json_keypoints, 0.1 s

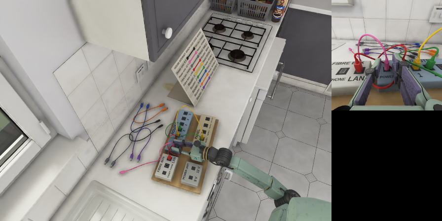R 682 -405 79, 98 -7 -20, -7 -100 2, 26. Base. Camera 461 194 1197, 25 -56 -79, -94 -33 -6
{"arm": {"points": [565.3, -395.7, 103.3, 684.1, -381.9, 78.4, 680.8, -427.4, 79.3]}, "base": [0.0, 0.0, 0.000]}

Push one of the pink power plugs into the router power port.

{"arm": {"points": [545.3, -392.2, 126.5, 663.0, -381.9, 95.5, 657.7, -427.3, 94.1]}, "base": [-0.1, 0.1, 0.000]}
